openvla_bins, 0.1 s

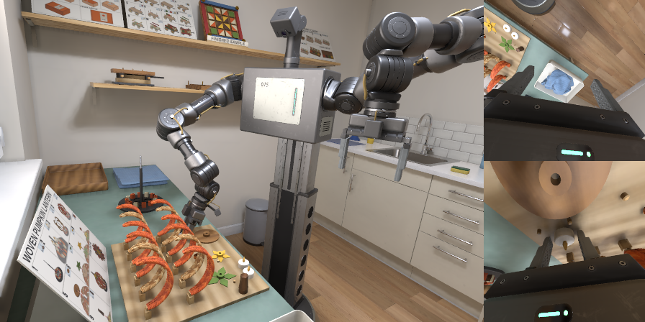R -228 287 1078, -45 89 7, 39 26 -88, 49. L 290 18 630, -7 96 26, 79 21 -57, 110. Base. Camera 598, 7 -96 -25

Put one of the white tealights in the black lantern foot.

128 128 128 128 128 128 20 128 128 128 128 128 128 255 128 128 128
